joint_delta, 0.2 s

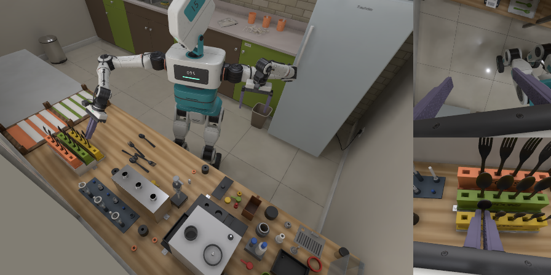R joints 80 76 -83 107 50 -69 68, 557 -473 148, 57 -30 -77, -48 -88 -1, 6. L joints 87 105 -47 139 122 -114 41, 199 380 264, 0 0 -100, 0 -100 0, 128. Torso joints 328. Base. Camera 1148 314 1016, -65 -13 -75, -24 97 4

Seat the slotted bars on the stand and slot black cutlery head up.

R484495494495484512516494 B500500500
